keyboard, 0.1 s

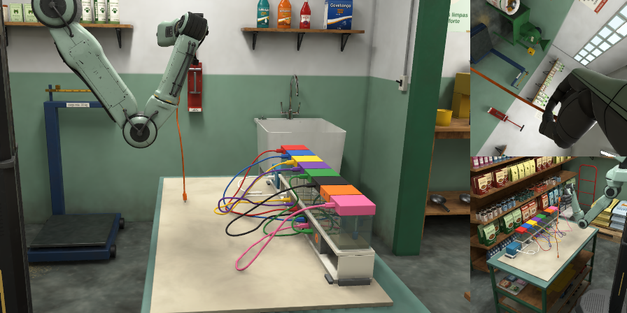R -189 8 1660, 23 11 97, -97 0 24, 0, tips 24 46 130, 25 63 132, 8 54 75, -13 52 67. Base. Camera 595, 0 24 97, 100 -2 0

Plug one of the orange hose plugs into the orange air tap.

> f1 w5
